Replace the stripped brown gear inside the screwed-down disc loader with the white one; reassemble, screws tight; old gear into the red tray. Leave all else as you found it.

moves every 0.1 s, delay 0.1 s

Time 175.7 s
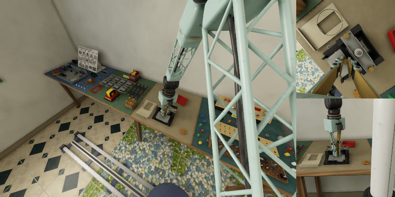C546 R537682377500600500598500522016e542489329

R500500501500539500500
R500500501500539500500
R500500501500539500500
R500500500500540500500
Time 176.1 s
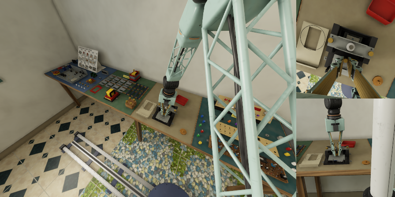C546 R537682377500600500593500463016e542489329

R500500500500538500500
R500500500500528500500
R500500500500519500500
R499500500500515500500
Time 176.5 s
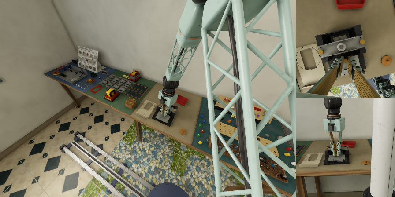C546 R537682377500600500561500421016e542489329

R500500500500495500500
hold
hold
hold
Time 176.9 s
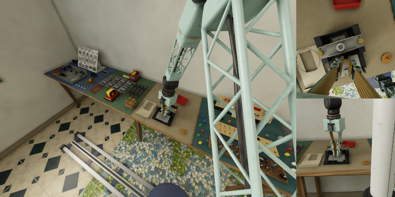C546 R537682377500600500560500420016e542489329

R500500500500500500500
R500500500500500500510
R500500500500500500509
hold
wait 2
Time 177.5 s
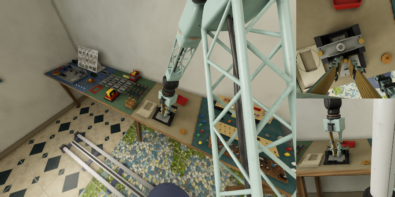C546 R537682377500600500560499420026e542489329

hold
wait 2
R500495500
R499489500
R496485500
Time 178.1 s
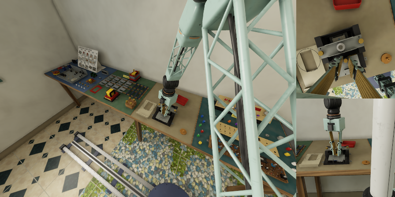C546 R537680377500600500560500420025e542489329

R492485500500502500500
R488490501500507500500
R485497501500512500500
R480501501499516500500
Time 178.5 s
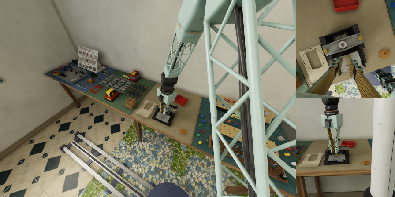C546 R533675377500600500554500416025e540485325

R475500501499517500500
R472499501500518500500
R472500502500518501500
R472500501500518501500
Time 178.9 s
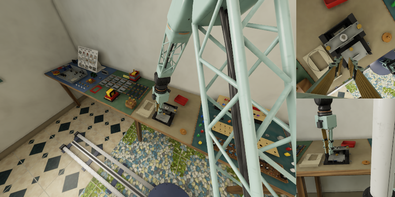C546 R522675377501600499530499404025e533486324

R472501501500517501500
R472500501500517501500
R473500502500518501500
R473500501500518501500
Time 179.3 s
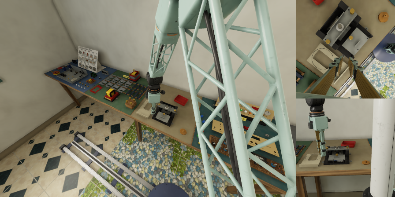C546 R510675378501600499503499400025e525487324

R472500501500517501500
R472499502500517501500
R473500502500517501500
R474500501500517501500
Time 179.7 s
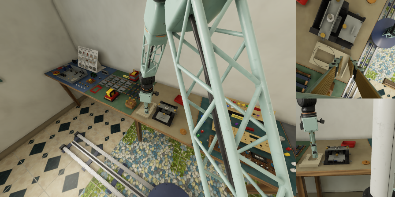C546 R498675378501600499476499403025e517488323

R477501501500517501500
R482503500500513501500
R487506500500508501500
R492510501500504501500
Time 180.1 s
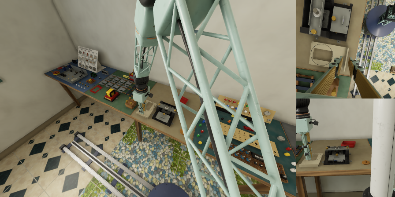C546 R488676379500600498455499411025e511490323

R495513501
R498509500
R499503500
hold
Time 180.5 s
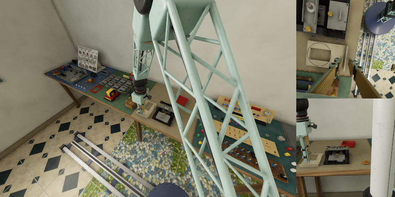C546 R487680379500600498453498412025e509493325

R500500500500500501500
hold
hold
R500505500
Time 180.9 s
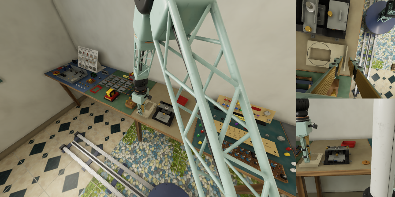C546 R487680379499600498453498412025e509493325

R500511499
R500517499
R500518500
R500513501
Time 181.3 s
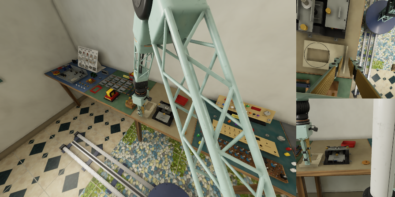C546 R487685378499600498453498412025e508496328

R500506500
R500501499
R500500500500500500475
hold
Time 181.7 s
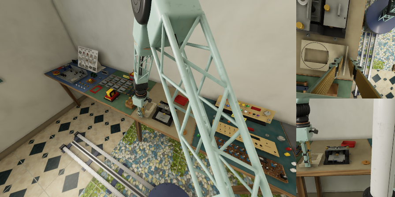C546 R487688378499600498453498412025e508499329

R500500500
hold
hold
hold
hold
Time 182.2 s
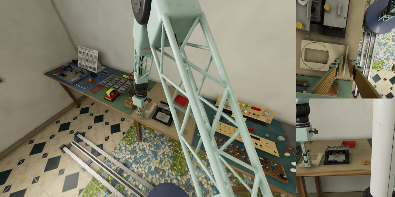C546 R487688379499600498453498412018e508499330

hold
hold
hold
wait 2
R500490500
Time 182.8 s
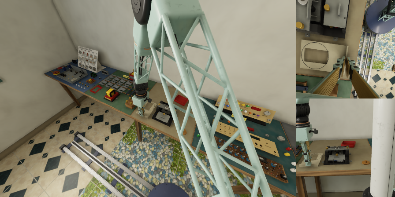C546 R487688379499600498453498412005e508499330

R500479500
R502468497
R505463494
R511463486500500500500
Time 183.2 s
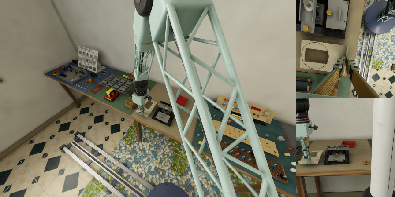C546 R487680378499600498453498412005e510493325

R517469478501500501500
R525480470501501502500
R530489463501501502500
R532496460501500502500
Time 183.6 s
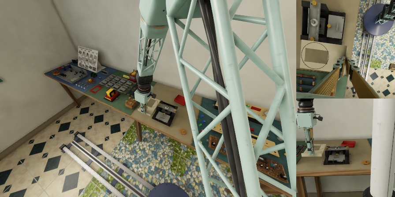C546 R494667369497600501452499412005e517480314

R533499458500500501500
R532500459500500501500
R530501462500500501500
R523505470499500501500
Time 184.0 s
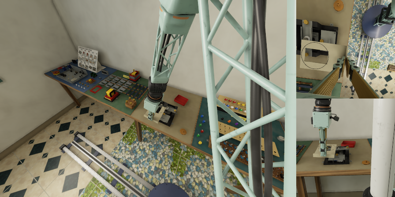C546 R509666351493600505452501412005e527471306

R515510479499501501500
R509515487
R506517493
R503515496
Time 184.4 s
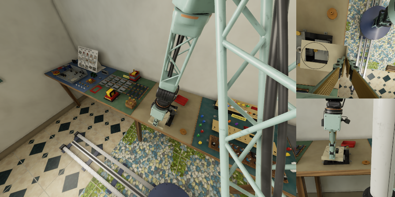C546 R516669342491599505451500413005e531471307

hold
hold
hold
R500500501
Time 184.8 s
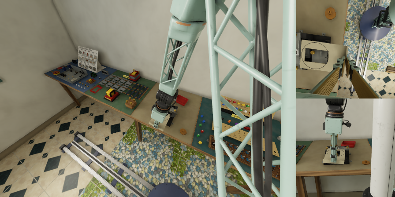C546 R517673341491599505452500412005e531474310

hold
hold
R501502500
R501505500
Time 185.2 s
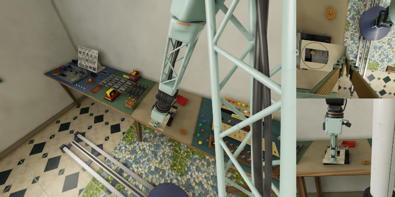C546 R517673341491599505452500412005e531474310

R502506499
R503505498
R503503499
R502502498500499499500
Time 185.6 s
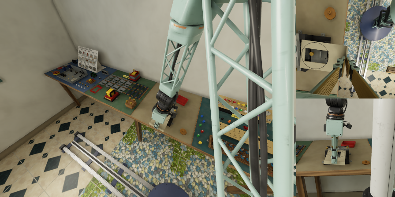C546 R518675340491599505452500412005e531475312

R500502498499500498500
R499502499
R500503500499501497500
R500502501499501497500
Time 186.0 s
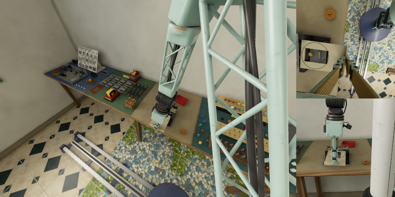C546 R518676340493600504452500412005e530476313

R499502501498501497500
R499503500497501497500
R499503500498500497500
R500502501499500497500
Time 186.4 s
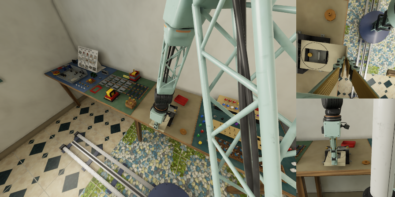C546 R518677340497600501452499412005e527477314

R500501501499500498500
hold
hold
hold
